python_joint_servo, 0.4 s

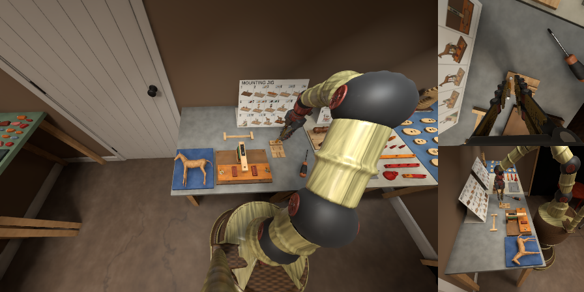R joints 21 13 29 92 0 47 -135, 553 -201 87, -1 1 -100, -92 -39 1, 17. Torso joints 179. Base. Head 0 58. Camera 46 188 806, 52 0 -85, 0 -100 0
arm.servo_j([0.372, 0.219, 0.501, 1.601, 0.006, 0.827, -2.351])
arm.gripper.move(0.017)
torso.move(0.179)
base.move(0.000, 0.000, 0.000)
head.move(-0.003, 1.020)

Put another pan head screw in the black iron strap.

arm.servo_j([0.371, 0.233, 0.523, 1.608, 0.003, 0.776, -2.359])
